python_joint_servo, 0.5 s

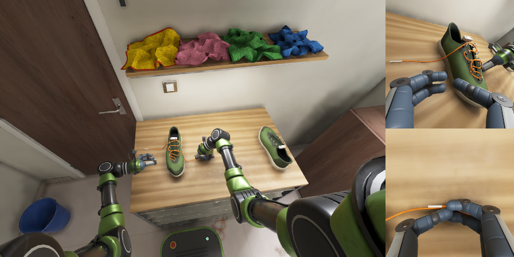R joints 0 12 73 40 -87 86, 535 -148 882, 0 0 -100, 3 -100 0, 0, tips 0 -4 127, 12 3 130, -12 3 130. L joints 18 4 75 81 -102 27, 541 142 973, 55 -67 -50, -52 -74 41, 10, tips 0 14 130, 12 -13 130, -12 -13 131. Torso joints 790. Base. Camera 107 -11 1787, 59 -9 -80, -15 -99 0
right.servo_j([-0.007, 0.212, 1.274, 0.695, -1.516, 1.495])
right.gripper.move(0.000)
right.move_thumb(0.000, -0.004, 0.127)
right.move_index(0.012, 0.003, 0.130)
right.move_middle(-0.012, 0.003, 0.130)
left.servo_j([0.319, 0.070, 1.302, 1.410, -1.773, 0.467])
left.gripper.move(0.010)
left.move_thumb(0.000, 0.014, 0.130)
left.move_index(0.012, -0.013, 0.130)
left.move_middle(-0.012, -0.013, 0.131)
torso.move(0.790)
base.move(0.000, 0.000, 0.000)

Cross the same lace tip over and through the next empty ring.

right.gripper.move(0.014)
right.move_thumb(0.000, -0.017, 0.130)
right.move_index(0.012, 0.014, 0.131)
right.move_middle(-0.012, 0.015, 0.131)
left.gripper.move(0.011)
left.move_middle(-0.012, -0.013, 0.130)
